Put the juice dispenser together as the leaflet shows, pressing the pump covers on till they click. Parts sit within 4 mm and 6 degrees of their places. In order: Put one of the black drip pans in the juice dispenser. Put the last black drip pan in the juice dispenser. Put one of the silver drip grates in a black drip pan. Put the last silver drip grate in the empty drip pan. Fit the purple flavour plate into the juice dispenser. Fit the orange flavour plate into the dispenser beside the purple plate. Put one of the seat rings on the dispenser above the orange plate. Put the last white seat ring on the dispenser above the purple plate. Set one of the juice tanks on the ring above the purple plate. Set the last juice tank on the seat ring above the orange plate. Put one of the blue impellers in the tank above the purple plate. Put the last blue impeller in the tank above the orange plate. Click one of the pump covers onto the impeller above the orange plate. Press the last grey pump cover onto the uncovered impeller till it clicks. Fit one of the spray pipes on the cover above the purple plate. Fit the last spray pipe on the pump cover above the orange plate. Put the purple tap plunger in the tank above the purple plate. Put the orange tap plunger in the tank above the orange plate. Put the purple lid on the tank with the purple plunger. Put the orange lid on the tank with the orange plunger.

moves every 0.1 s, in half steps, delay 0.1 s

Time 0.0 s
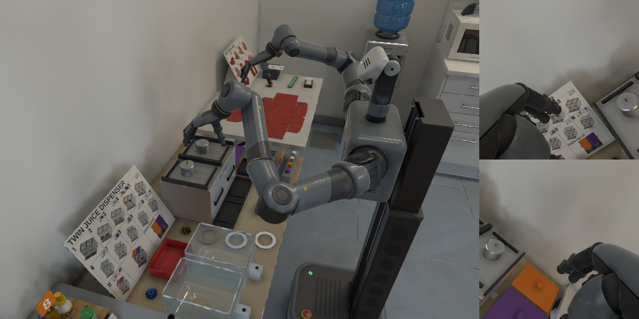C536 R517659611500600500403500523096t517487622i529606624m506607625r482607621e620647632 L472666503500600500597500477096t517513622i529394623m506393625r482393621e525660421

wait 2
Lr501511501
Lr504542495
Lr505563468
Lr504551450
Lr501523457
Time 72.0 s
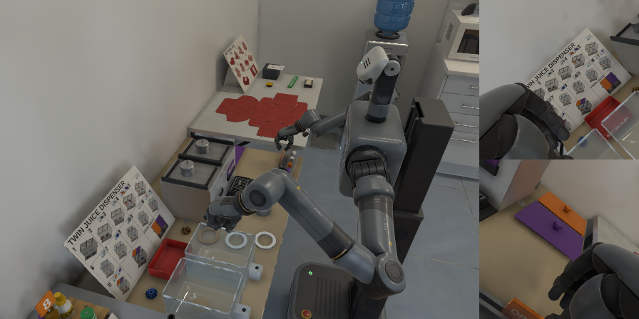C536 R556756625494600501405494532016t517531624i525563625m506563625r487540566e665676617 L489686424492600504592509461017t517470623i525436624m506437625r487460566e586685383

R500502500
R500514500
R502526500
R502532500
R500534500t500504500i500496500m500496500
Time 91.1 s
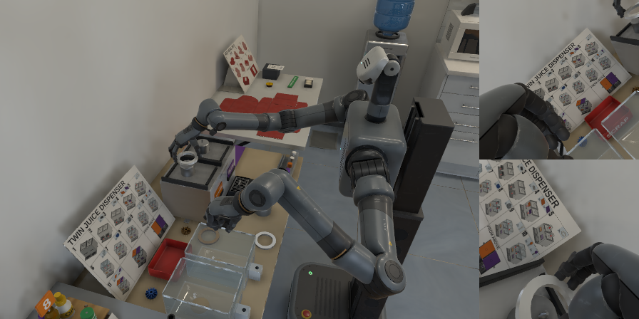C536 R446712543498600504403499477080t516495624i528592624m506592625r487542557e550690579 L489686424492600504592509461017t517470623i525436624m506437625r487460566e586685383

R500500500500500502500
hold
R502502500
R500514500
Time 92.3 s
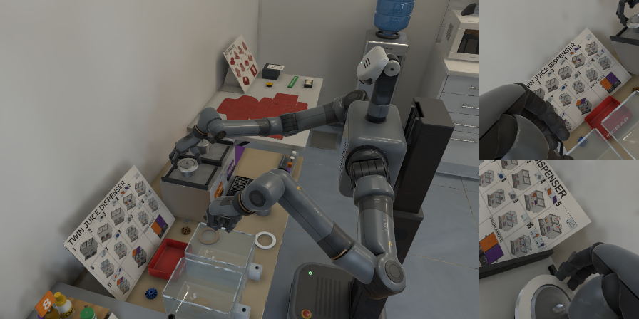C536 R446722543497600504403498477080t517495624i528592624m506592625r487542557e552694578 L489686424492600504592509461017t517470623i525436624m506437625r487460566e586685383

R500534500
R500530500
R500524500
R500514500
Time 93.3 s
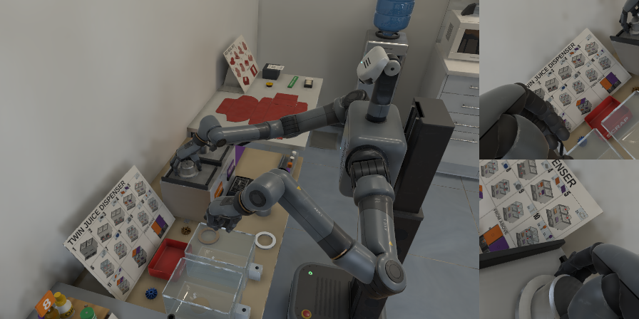C536 R445729543497600504403498477081t517494624i528592625m506591625r487542557e553696578 L489686424492600504592509461017t517470623i525436624m506437625r487460566e586685383

Ri500502500m500502500
Rt500499500i500502500m500502500
Rt500499500i500502500m500503500
Rt500495498i501506500m500508500r500499501
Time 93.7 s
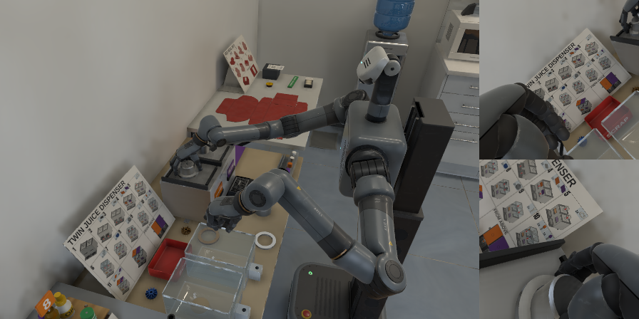C536 R445729543497600504403498477085t517492623i528594624m506594625r487542557e553696578 L489686424492600504592509461017t517470623i525436624m506437625r487460566e586685383

Rt501494498i501506501m500512500r500499505
Rt501493498i500503501m500512500r500498506
R500500500t500496499i500503500r500499506
R500496500t499500500m500506499r500499505
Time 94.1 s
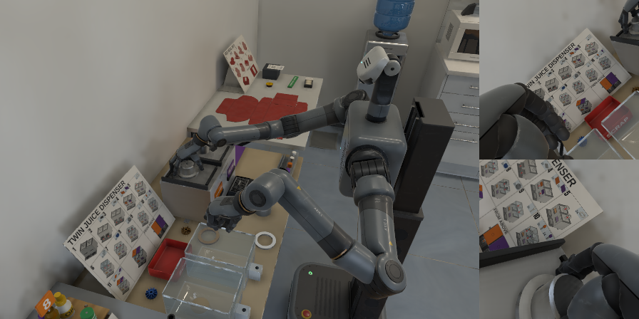C536 R446729543497600504403498477096t517485621i529601625m506603625r487540563e553696579 L489686424492600504592509461017t517470623i525436624m506437625r487460566e586685383

R498482498t500503501r500500502
R500464498i500502499m500507499r500500503
R505444495500496500500t500502501m500503500
R519432489498490500500m500498500
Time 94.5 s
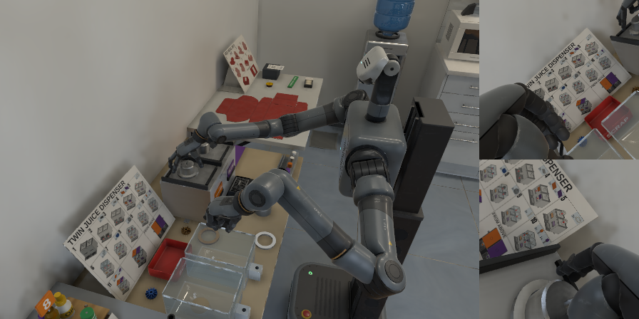C536 R446722542497600504403498475096t517488622i529604624m506610624r487540566e552694579 L489686424492600504592509461017t517470623i525436624m506437625r487460566e586685383

R547434475496484501500i500501500m500496500
R574450465498480498500m500496500
R588474465497482496500
R596496464498486498500
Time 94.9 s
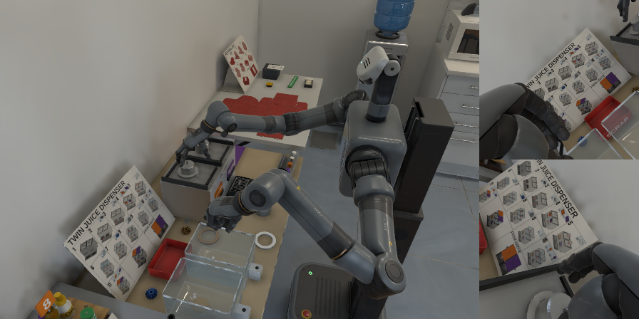C536 R460711535497600502407498463096t517488622i529605624m506605624r487540567e556698585 L489686424492600504592509461017t517470623i525436624m506437625r487460566e586685383

R598516465498490498500e545546528
R596530468497490496500
R593542470499492496500
R591550472500494498500
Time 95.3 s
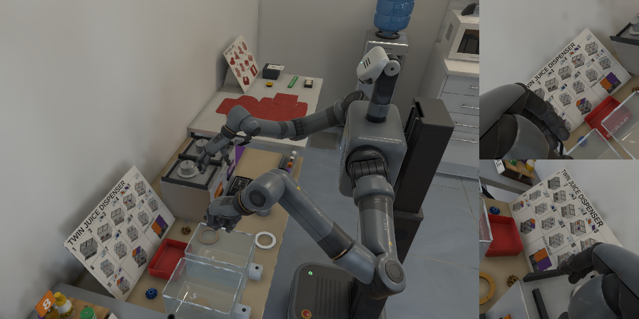C536 R481716528497600500410498457096t517488622i529605624m506605624r487540567e567708590 L489686424492600504592509461017t517470623i525436624m506437625r487460566e586685383

R587558475500494498500
R583564475
R577568474498496498500
R571572471
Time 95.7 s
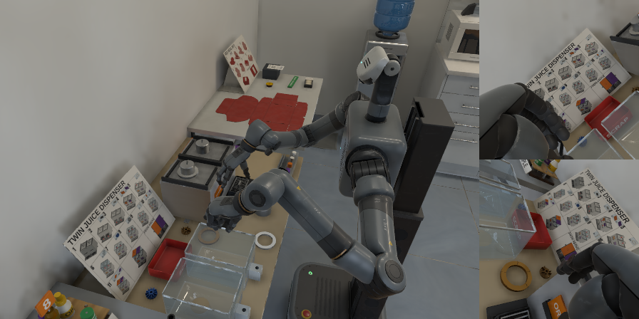C536 R500730523498600499412498453096t517488622i529605624m506605624r487540567e581719592 L489686424492600504592509461017t517470623i525436624m506437625r487460566e586685383

R565574464500498498500
R561574459500498498500
R555574451
R554572441500498500500
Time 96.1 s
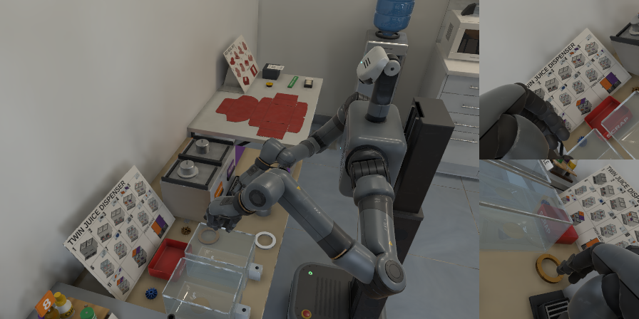C536 R512745515498600499412498452096t517488622i529605624m506605624r487540567e590724592 L489686424492600504592509461017t517470623i525436624m506437625r487460566e586685383

R549568436
R543566433
R537558434
R531548439
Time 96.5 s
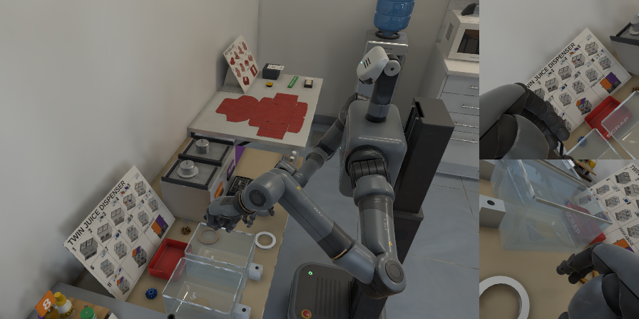C536 R523761499498600499412498452096t517488622i529605624m506605624r487540567e598730582 L489686424492600504592509461017t517470623i525436624m506437625r487460566e586685383

R523536452
R515524467
R506510485
hold
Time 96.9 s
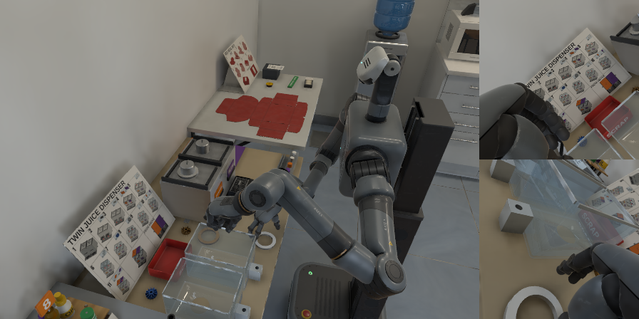C536 R527766491498600499412498452096t517488622i529605624m506605624r487540567e599732577 L489686424492600504592509461017t517470623i525436624m506437625r487460566e586685383

R500500502
hold
R500502500
R500514500500500498500
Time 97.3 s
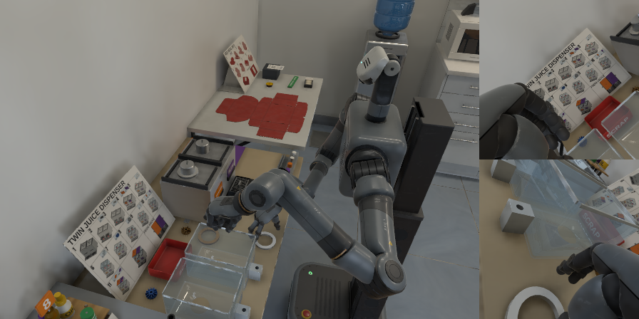C536 R527766491498600499412498452096t517488622i529605624m506605624r487540567e599732578 L489686424492600504592509461017t517470623i525436624m506437625r487460566e586685383

R500526502
R500532502
R502534502t500505502i500497501m500496501
R502530500t500511501i499491500m500490500
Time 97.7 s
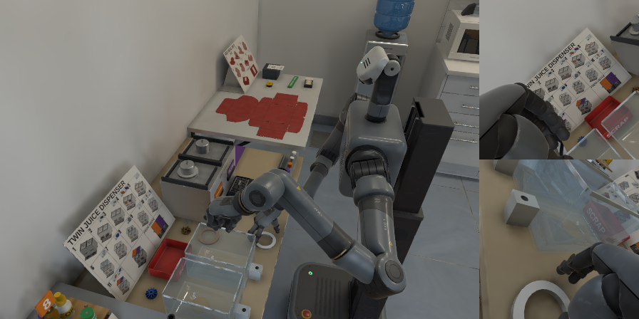C536 R527772491499600499412499452096t517489622i529605624m506605624r487540567e600732577 L489686424492600504592509461017t517470623i525436624m506437625r487460566e586685383

R500524502t500513501i499488501m500488500
Rt500507500i499490500m500490500
R500504500t500503501i500501501m500500501r500500499
Rt500511502i500499501m500498501r500500497
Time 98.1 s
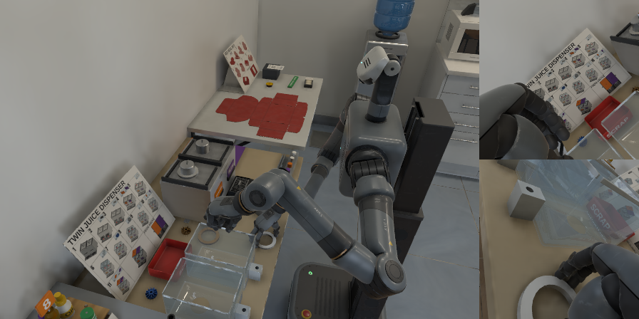C536 R527776491499600499412499452081t517497623i528595625m506595624r487540567e601732577 L489686424492600504592509461017t517470623i525436624m506437625r487460566e586685383

Rt501518502i500496501m500496500
R500500502i500494501r500500497
R500486500i500494501m500493500r500500497
R498470500i500493501r500500497e489496508
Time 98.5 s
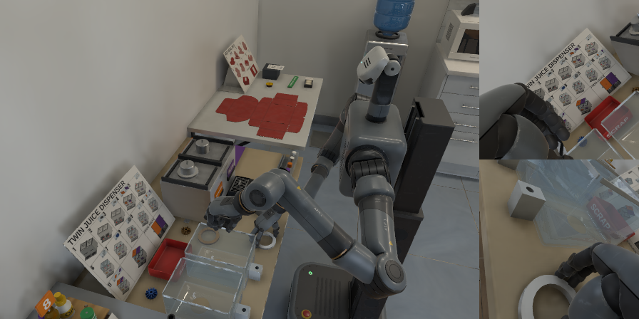C536 R527776492499600499412499452080t517500624i528596625m506597625r487540563e601732577 L489686424492600504592509461017t517470623i525436624m506437625r487460566e586685383

R498464500t501514501m500492500r500500497
R500470500r500500497
R500482500
Rr500501498
